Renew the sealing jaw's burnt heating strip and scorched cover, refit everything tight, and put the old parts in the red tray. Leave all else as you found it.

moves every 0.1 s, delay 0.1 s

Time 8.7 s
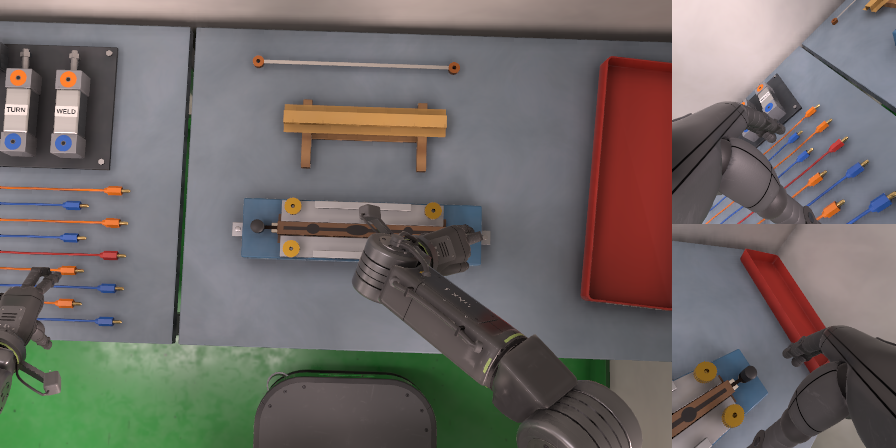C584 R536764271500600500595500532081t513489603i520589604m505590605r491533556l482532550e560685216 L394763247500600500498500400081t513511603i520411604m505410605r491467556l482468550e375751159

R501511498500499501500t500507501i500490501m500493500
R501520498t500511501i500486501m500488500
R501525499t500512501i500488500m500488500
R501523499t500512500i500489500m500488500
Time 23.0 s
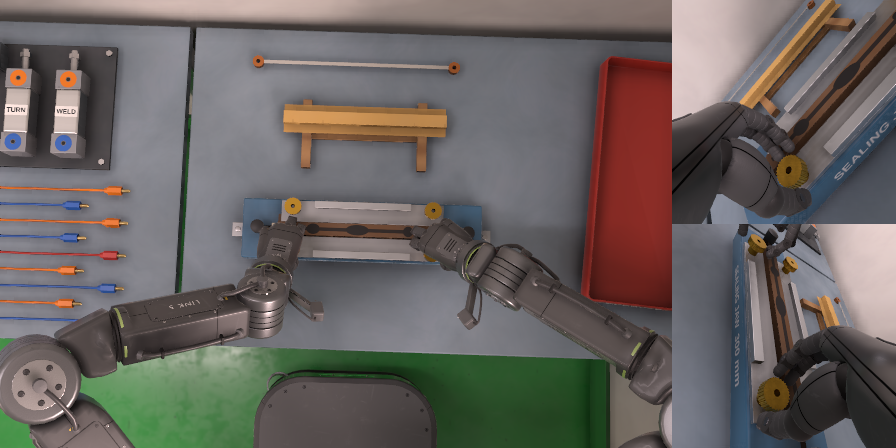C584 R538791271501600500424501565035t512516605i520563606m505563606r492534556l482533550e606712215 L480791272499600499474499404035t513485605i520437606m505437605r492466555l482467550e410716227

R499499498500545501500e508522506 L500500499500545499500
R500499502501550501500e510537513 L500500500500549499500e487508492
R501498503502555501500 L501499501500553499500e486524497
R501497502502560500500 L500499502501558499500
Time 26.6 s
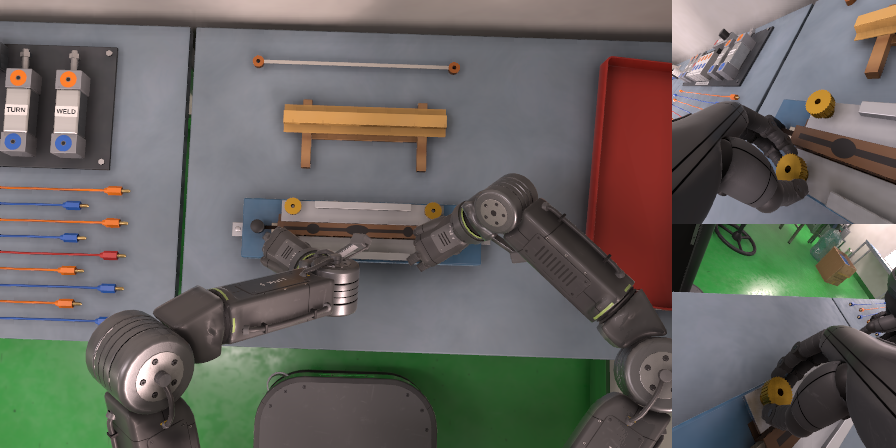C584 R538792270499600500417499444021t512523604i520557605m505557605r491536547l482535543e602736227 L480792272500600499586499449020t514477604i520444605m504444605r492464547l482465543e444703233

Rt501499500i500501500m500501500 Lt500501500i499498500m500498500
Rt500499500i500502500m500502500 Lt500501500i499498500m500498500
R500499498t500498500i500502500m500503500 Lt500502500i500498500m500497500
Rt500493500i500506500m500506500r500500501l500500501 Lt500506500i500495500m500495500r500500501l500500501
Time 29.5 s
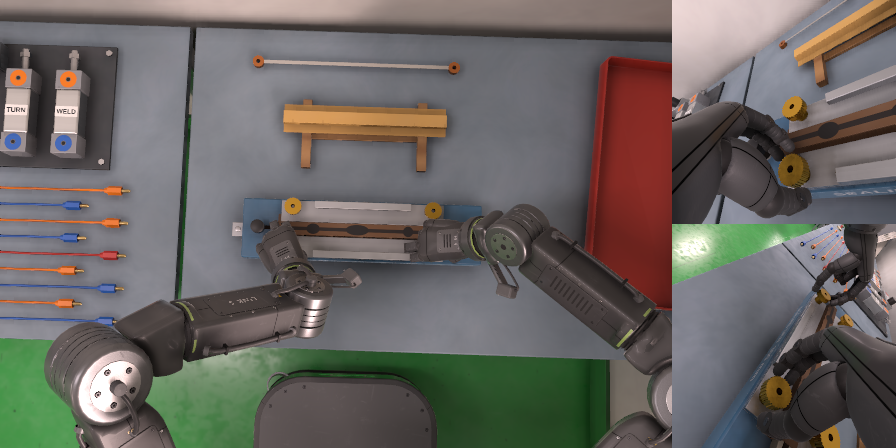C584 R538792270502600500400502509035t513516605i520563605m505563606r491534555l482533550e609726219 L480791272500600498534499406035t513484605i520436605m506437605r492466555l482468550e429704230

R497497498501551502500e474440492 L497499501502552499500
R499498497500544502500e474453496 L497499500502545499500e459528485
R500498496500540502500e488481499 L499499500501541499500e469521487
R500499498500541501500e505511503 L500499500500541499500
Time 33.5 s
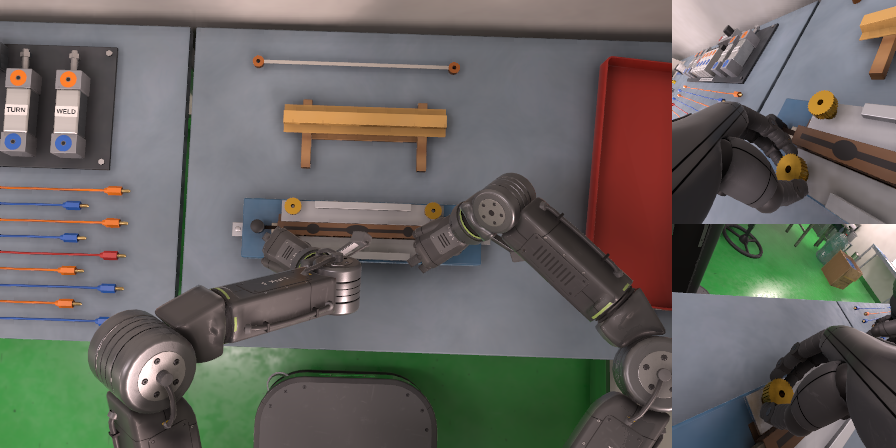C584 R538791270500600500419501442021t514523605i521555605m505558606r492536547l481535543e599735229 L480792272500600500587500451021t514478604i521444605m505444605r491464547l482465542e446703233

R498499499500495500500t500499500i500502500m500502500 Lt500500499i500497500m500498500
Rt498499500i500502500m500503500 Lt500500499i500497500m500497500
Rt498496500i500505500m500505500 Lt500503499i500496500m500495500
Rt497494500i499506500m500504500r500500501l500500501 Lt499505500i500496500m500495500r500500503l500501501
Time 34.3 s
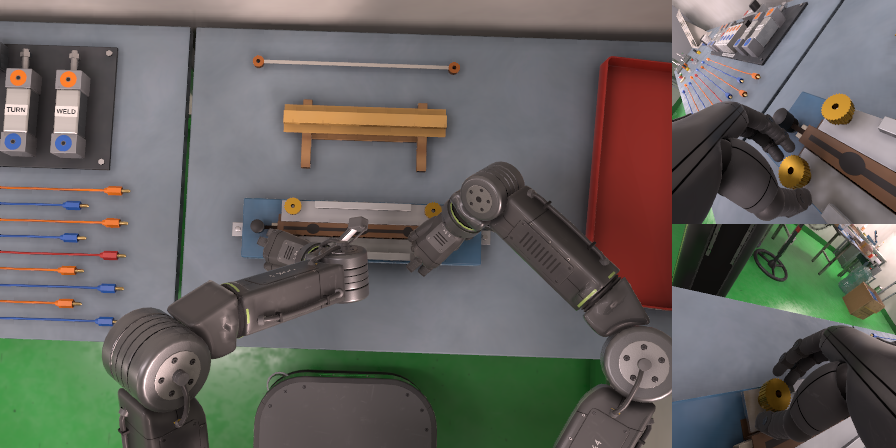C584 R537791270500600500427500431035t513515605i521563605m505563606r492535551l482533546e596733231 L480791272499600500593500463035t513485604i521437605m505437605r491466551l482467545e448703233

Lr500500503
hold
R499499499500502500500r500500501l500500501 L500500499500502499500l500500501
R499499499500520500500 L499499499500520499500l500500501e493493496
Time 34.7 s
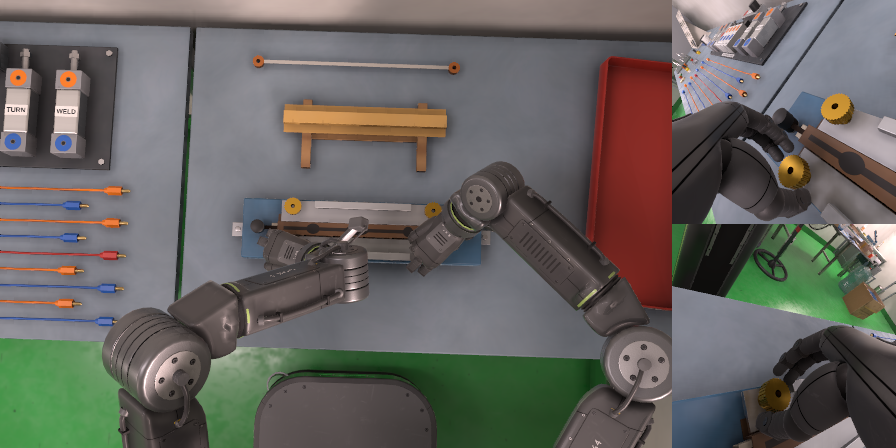C584 R537791270500600500427500432036t513515605i520563605m505564606r492534555l482533549e596733231 L480791272499600500593500463035t513485604i520437605m505437605r491466555l482467549e448703233

R500499499500544500500 L499499499500544500500
R500498499500565500500e539487468 L499498499500564500500
R500498498501575500500l501499501e537477463 L501499497500574500500e434507491
R500498498501574501500 L501499497500574499500e415530494
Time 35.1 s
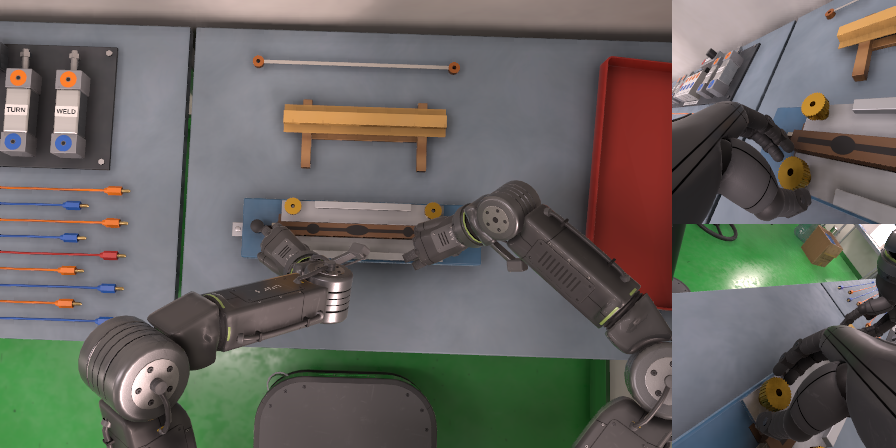C584 R538791270502600500404501473036t513515605i520563605m506564606r492534555l482533550e603731226 L480791272500600499565500424035t513485604i520437605m505437605r491466555l482467550e443700231

R498498499501569502500e515465473 L500500498500569499500e408550494
R497498499501562502500 L498499499501562499500e419551489
R497498499501553502500e478443491 L497499500501553499500e436545486
R499497497500546502500e472448496 L497499500502547499500
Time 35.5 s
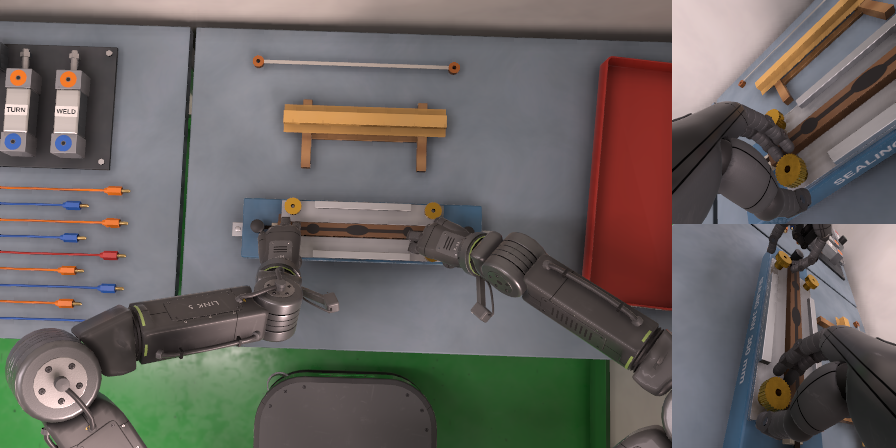C584 R538792271502600500413502549036t513515605i520563605m506564606r492534555l482532550e609720216 L480791272499600498494498400035t513485604i520437605m505437605r491466555l482467550e417711229

R500498496500541502500e485475499 L498499500501542499500
R499499497500541501500e502506502 L499500500500542499500
R500499500501545501500e511530508 L500500500500545500500
R500497502502551501500e508536514 L501499500500549499500e486514494
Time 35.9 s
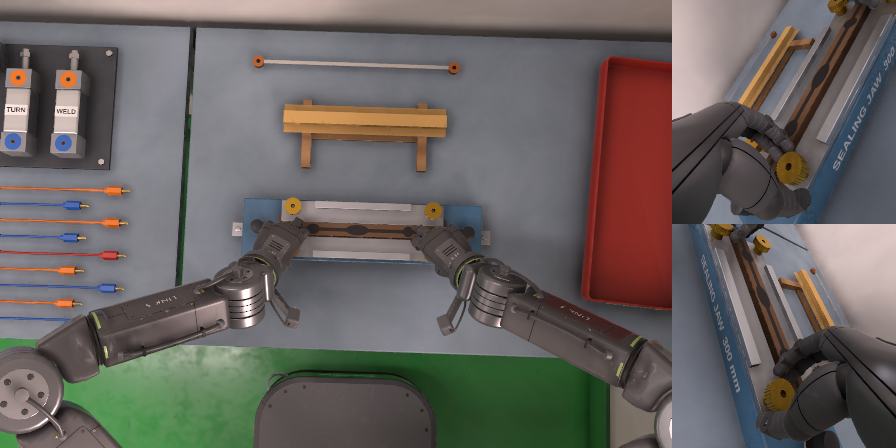C584 R537792269501600498445502583036t513515605i520563605m506564606r492534555l482532550e604709215 L480791271499600499447498415035t513485604i520437605m505437605r491466555l482467550e405718224

R501497503502555501500 L501498501501553499500e484537500
R500497502502560501500 L500498501501558498500e486556506
R499499500501563500500e456492530 L498499500500563498500
R498499499500569500500e435472530 L498499499500569498500
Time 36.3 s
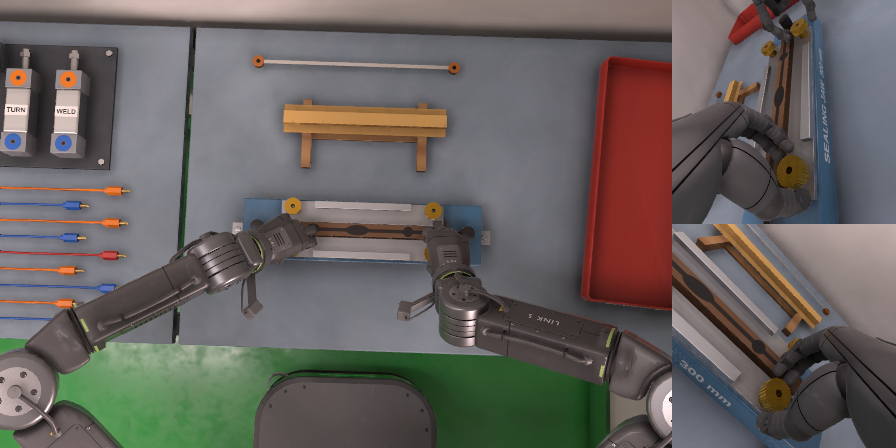C584 R538791270500600499504501600036t513515605i520563605m506564606r492534555l482532550e603717220 L480791272498600499408498460035t513485604i520437605m505437605r491466555l482467550e400726223

R499500498500573499500t500503500i499497500m500497500e414457524 L500499498500575498500t500498500i500502500m500502500
R501499499500575498500t500506500i499495500m500494500e403452515 L502499498499576498500t500495500i500504500m500505500e542517532
R501499499501574498500i500495500e412467510 L502499497499575498500i500504500e553497534
R501497500501558498500t499506500i500495500m500494500 L502498498499558498500i500504500m500505500e548484526
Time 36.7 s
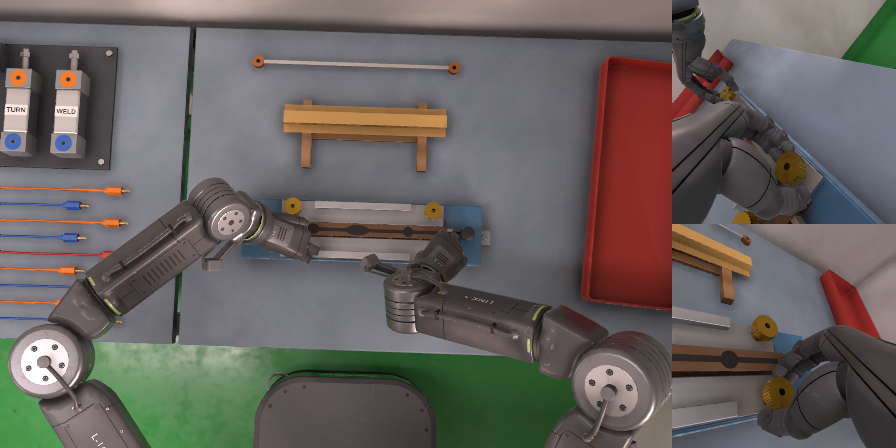C584 R537792270499600499574501567028t513519605i520560605m506560606r492534555l482532550e580706228 L479792272499600500408499539030t513482604i520439605m505440605r491466555l482467550e406738230

R500498499501535499500t500503499i500499500m500498499 L502498498500535499500t500497500i500504500m501500500
Rt501518494i499492498m499490496r500500499l500500499 L501498499i500504500
R500499498500505500500t504534484i498484494m499483491r500500497l500500498 Lt500497500
Rt506538479i497480492m499479490 Lt501488498i500505499m499508498
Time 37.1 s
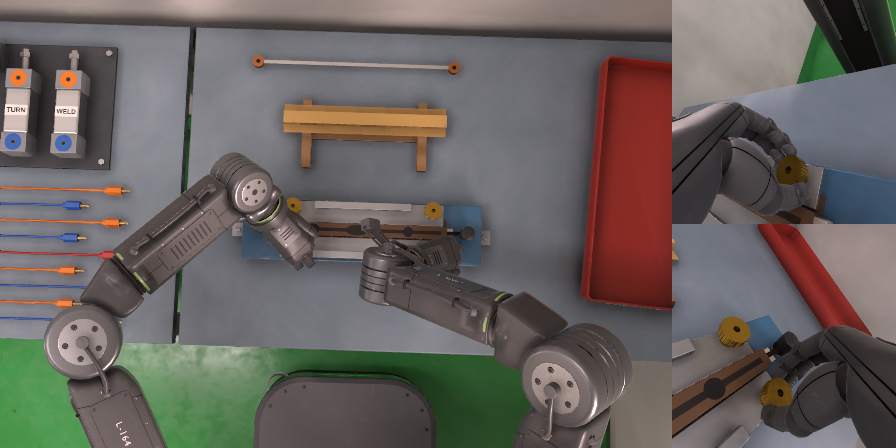C584 R537791270500600500595500532021t513523604i520557605m505558605r492534555l482532550e565702230 L480791272500600500431500573025t513480604i520443605m506440605r491466555l482467550e418734237

Rt505536481m499480491l501500498 Lt502474491i499512496m499515495r500500498l500500498
R500498499500493500500r500500498l501500498 L501499499500493500500t502478492m499513495l501500498
R501498499500471500500t504534483i498481493m500481492r500500498 L501499499500470500500t502475490i498513496m500513495r500500497e480495489
R501498499500447500500t503529487i499484495m501484494r500500498l500500498 L501499499501447500500t502472488i497514495m500515494l501500498
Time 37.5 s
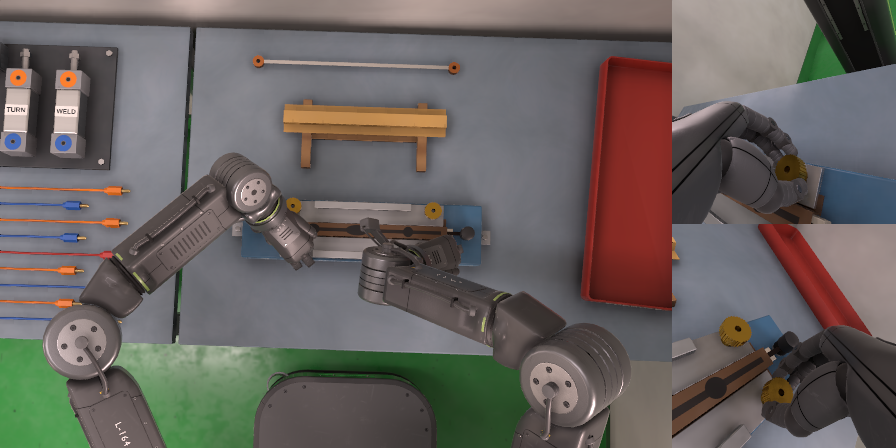C584 R537792270500600500594500535019t513525604i518557605m503556605r492534552l483533547e565702230 L480791272500600499429500570020t514477604i521444605m505443605r491466554l482467548e418734237

R500499498500430501500t502525490i500486496m501487495r500500498l500500498e554500485 L500499499501430500500i497515495r500500498e458480470
R500499498500424501500t501521492i500489497m500489495r500500498e580522484 L500499499500424500500t502473488i498514495r500500498l500500498
R499499499500425501500t499515495i500492498m501492497r500500498l500500498e594546483 L501499500500425499500t502473488i498515495m499516493r500500498l500500498
R500499499501429501500t499510497i499494499m501493498r500501498l500501498e592559478 L502499500501429499500e506434478
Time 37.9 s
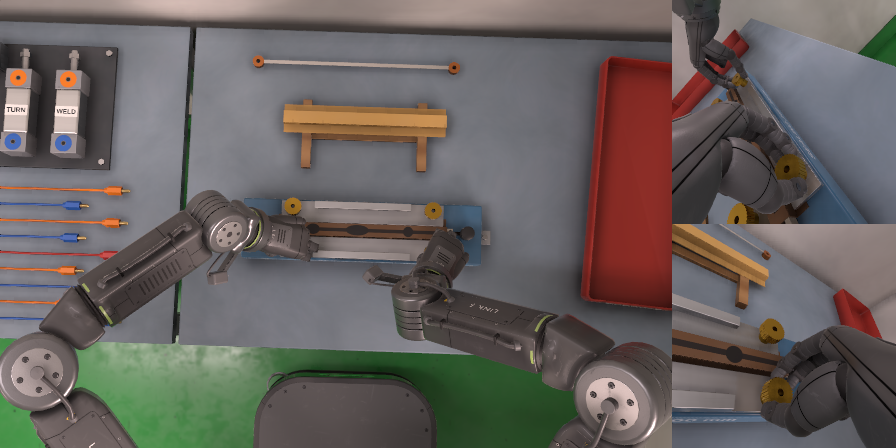C584 R537791270500600499545501589020t514524604i520557605m504557605r492533549l483533545e580702226 L480791272498600500400498503020t514476604i521444605m506443605r492466551l482467546e406728229

R501498500502440500500t499509498m501493498e572553477 L500499500501440498500t501475489i497513495m499514494r500500498l500499498e527427484
R501498500502452500500t502513497i499493498m501490497e551541478 L498499499501451498500t500475490i498511496m499511496r500499498e531441489
R501499500502460500500t503517495i499491497m500489496r499501499l500501499 L497499499500460498500t500476491i498509497e520467494
R500499500501464500500m500490496 L498499499500465499500t500475490i498511497r500499499l500499499e502496499
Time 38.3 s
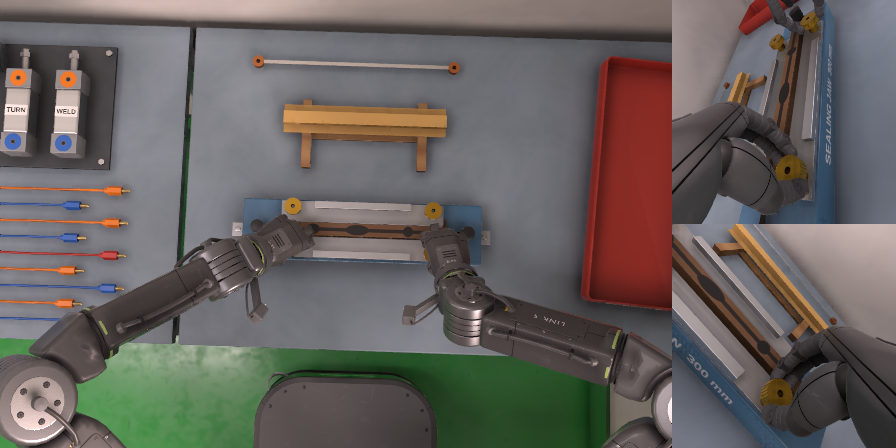C584 R538791270500600499480501598021t512523605i520556605m505557606r492534548l482534543e605718219 L480791272499600500420499440020t515477604i520445605m505444605r492466549l482466544e410708222

R499499499500463500500t501517495i499493498m500492497 L499499499500463500500m500512495r500499499e489519505
R499499499499457500500r500501500l500501500e510503490 L499499500501456500500i498512496m500513495e485536511
R499499500500451500500t500519494i498492498m500492497e511516494 L498499501502449500500e493537516
R499499500501445501500e511531499 L498499501502443500500
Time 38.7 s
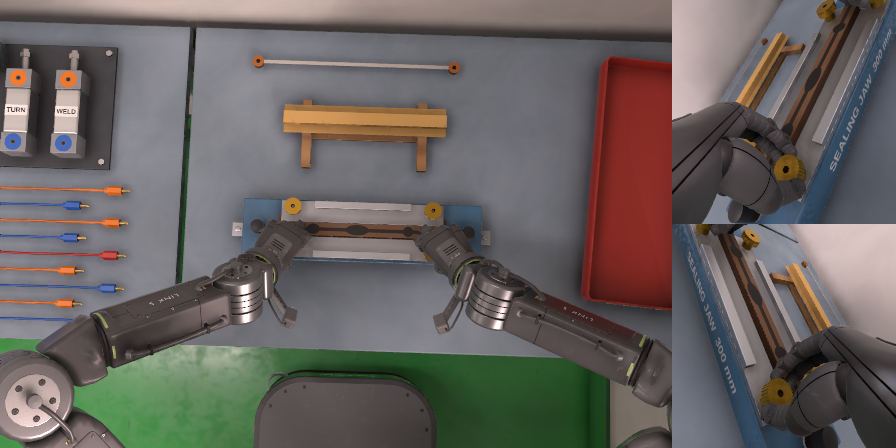C584 R538791270501600499440502580021t513523605i520556605m505557605r492535547l482535543e611721215 L480791271499600498452498412020t513476603i520444605m505442605r492465548l482465543e409710223

R500499500501441501500 L498499501502440500500i498513495m500515494r500499499
R499499500501437501500 L498499500501437501500t501475490i498514495e547492524
R499499500500431501500 L498499500501432501500e569471519
R498499499500426502500 L498499499500427501500t501474489e589457511
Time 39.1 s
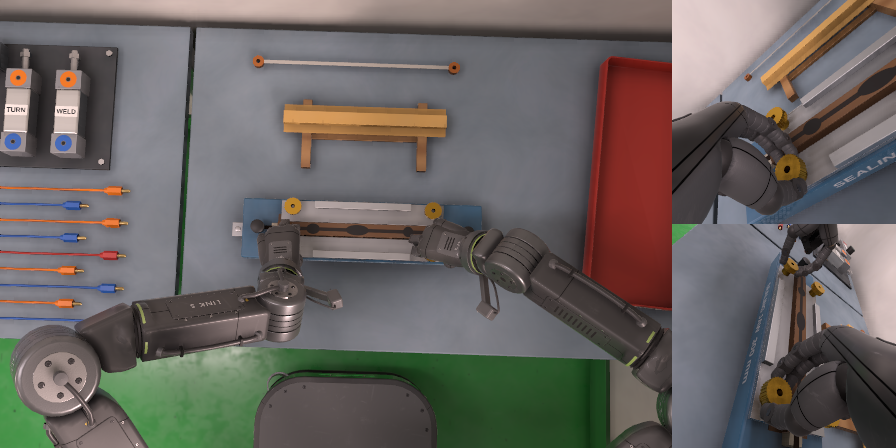C584 R538791270502600500404502526021t514523605i520556605m505557605r492536547l482535543e613731216 L480791272501600499518499402020t514476604i521445605m506443605r492464547l482465543e415715230

R498499499499423502500e460518539 L497499499501424502500e591461504
R497499498499425502500t499514496i499492498m500493498e449497540 L497498499501426502500t500479492i498511497m498512496e582475500
R497499498499444501500t499505499i500497499m500497499e456486530 L497498498501445502500t500492498i499504499m499504499e557488499
R497498498500468500500t500499500i500501500m501500500 L497498498501468501500t499500500i500499500m500499500
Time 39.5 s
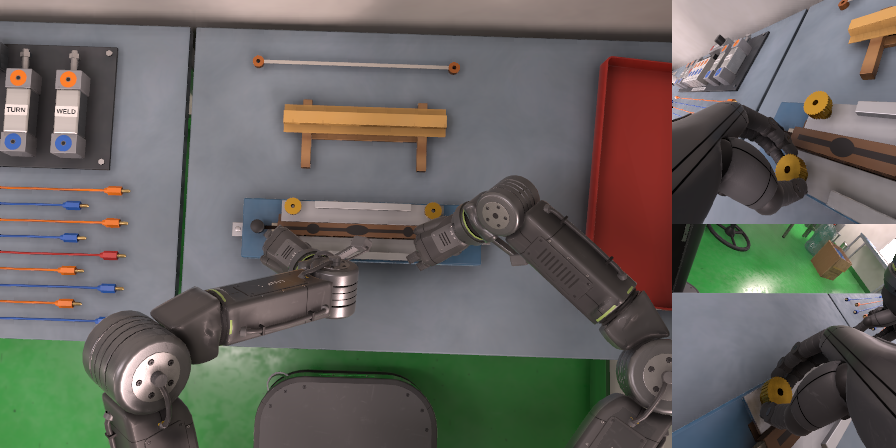C584 R538791270499600500415500447021t514523604i520557605m505557605r492536547l482535543e603737227 L480791272500600499584499446020t514477604i521445605m506443605r492464547l482465543e442703233

R498498498t500499500m500501500 Lt500501500i500498500m501498500
Rt499499500i500502500m500502500 Li500498500m501497500
R500500498500498498500t499499500i500503500m500503500 Lt500500499i500498500m501497500
R499500499t499496500i500505500m500505500r500500501l500500501 Lt499504499i500495500m500495500r500500501l500500501
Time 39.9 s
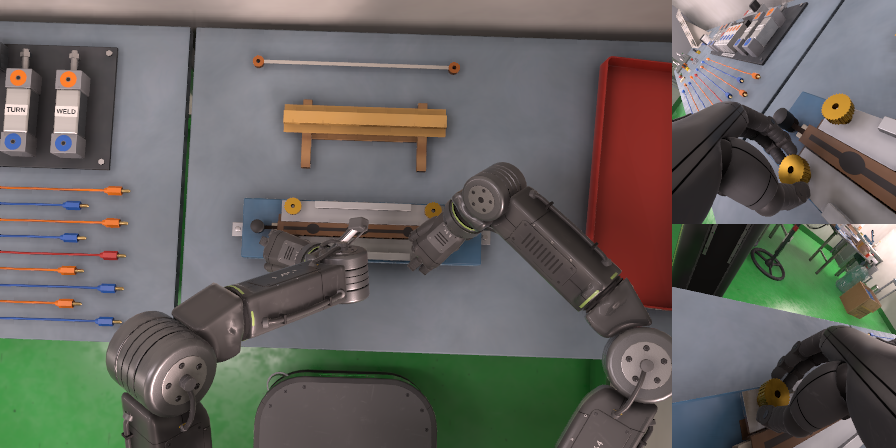C584 R537791270499600500426499432026t515520605i520558605m505558605r492536547l482535543e596733230 L480791272500600500593500463026t514480604i521443605m507441605r492464547l482465543e450702232

Rt498495499r500500503l500498502 Lt499505500m499497500r500501504l500500502
Rm500503500r500499503l500499502 Lt498505500i499497500r500501503l500501502
Rt499498500r500498505l501498505 Lt499502501i499498501r500502505l500502505
Rt499500500r500499504 Lr500501504
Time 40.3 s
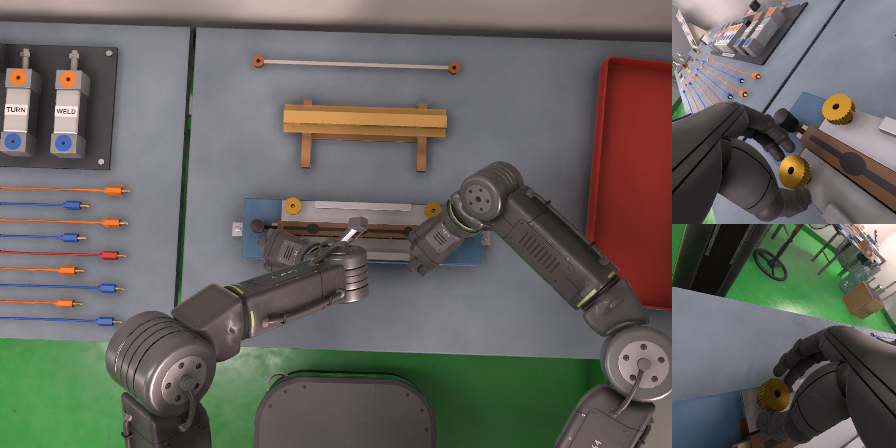C584 R537791270500600500427500432035t513515604i520563605m505563606r492535550l482534545e596733231 L480791272500600500593500463035t513485604i520438605m506437605r492465550l482466545e450702232

Rr500499504l500500503 Lr500501504l500500503
R500499499500503500500r500500502l500500502 L500500499500503500500t500499500l501500501
R500499499500522500500r500500502 L500500499500523500500r500500502l501500501
R500499499500547500500e530492477 L499499499500547499500e468495495
